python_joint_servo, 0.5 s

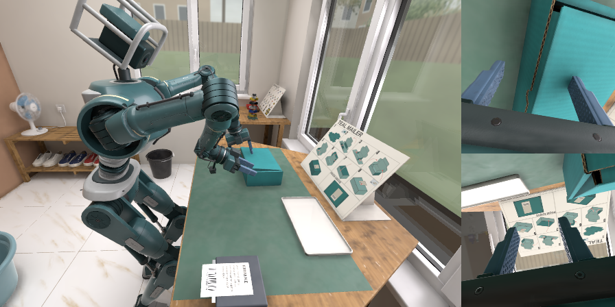R joints 112 17 -139 129 -157 84 138, 481 -112 910, 89 -5 -45, 5 100 -1, 50. L joints 110 27 -125 107 -100 56 -8, 486 109 866, 31 0 -95, 95 -2 31, 82. Torso joints 347. Base. Camera 292 -807 1329, 13 89 -44, 99 -13 3
right.servo_j([1.953, 0.292, -2.429, 2.244, -2.748, 1.461, 2.410])
right.gripper.move(0.050)
left.servo_j([1.916, 0.467, -2.186, 1.868, -1.738, 0.986, -0.147])
left.gripper.move(0.082)
torso.move(0.347)
base.move(0.000, 0.000, 0.000)

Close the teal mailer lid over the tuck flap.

right.servo_j([1.953, 0.293, -2.430, 2.238, -2.746, 1.452, 2.406])
left.servo_j([1.872, 0.451, -2.203, 1.843, -1.767, 0.963, -0.136])
left.gripper.move(0.080)
torso.move(0.346)
